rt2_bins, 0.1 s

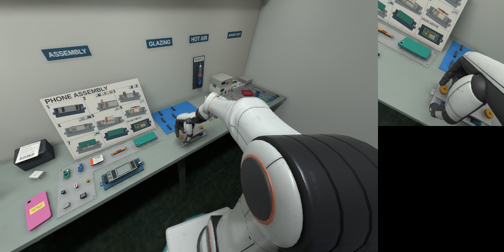R 520 22 55, -8 20 -98, 94 35 0, 31, tips 22 33 176, 20 108 179, 9 62 105, -14 57 94, -31 55 84. Camera 22 132 580, 73 -22 -65, -29 -96 0

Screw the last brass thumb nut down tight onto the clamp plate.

0 129 127 128 128 128 128 204 128 128 128 128 127 128 128 128 128 128 128 128 128 128 128
